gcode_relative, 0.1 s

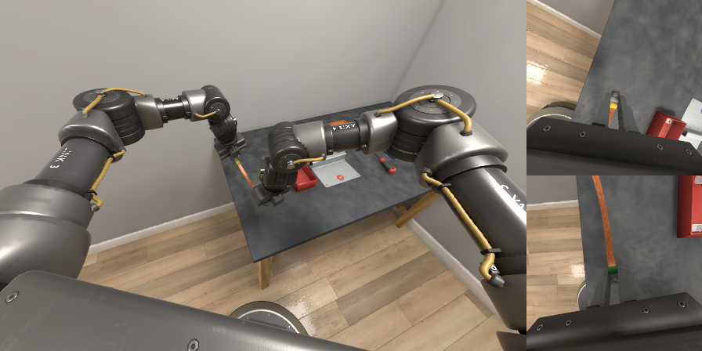R 469 66 125, 21 17 -96, 66 -75 1, 14. L 657 233 125, 29 -1 -96, 64 -74 20, 14. Base. Camera 128 15 631, 67 12 -74, 18 -98 0

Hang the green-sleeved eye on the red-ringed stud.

T1 G91 G1 X0.0 Y0.0 Z0.0 A0.0 B0.0 C0.0 S0.0
T2 G91 G1 X0.0 Y0.0 Z0.0 A0.0 B0.0 C0.0 S0.4
